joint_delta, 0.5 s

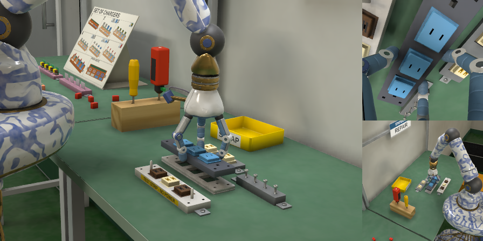R joints 50 38 -5 113 6 30 -34, 309 -339 53, -1 1 -100, 91 -42 -1, 67, tips 0 -47 147, 33 20 146, -33 20 146. Torso joints 589. Base. Camera -674 -937 467, 80 53 -28, 56 -83 3

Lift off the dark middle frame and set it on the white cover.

R506541508494505462496485t500514498i497490498m504490499 B500500500
